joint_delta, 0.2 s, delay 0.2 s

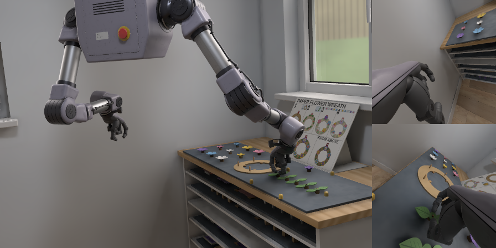R joints -11 33 82 67 -48 -60, 355 -423 20, 0 0 -100, 79 62 0, 6, tips 15 29 108, 22 58 110, 5 44 70, -11 40 62, -27 38 56. L joints -31 1 126 -6 -58 11, 305 290 154, 0 0 -100, -99 -15 0, 33, tips 15 -14 111, 24 -79 112, 5 -44 74, -11 -40 66, -27 -38 59. Torso joints 654. Base. Camera -1310 -872 519, 88 45 -16, 44 -90 -7

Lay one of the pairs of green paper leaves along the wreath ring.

R493507515498499513494t500503499i500498499m500500496r500501497l500501498 L500500500500500500501t500500500i500500500m500500500r500500500l500500499 B500500500
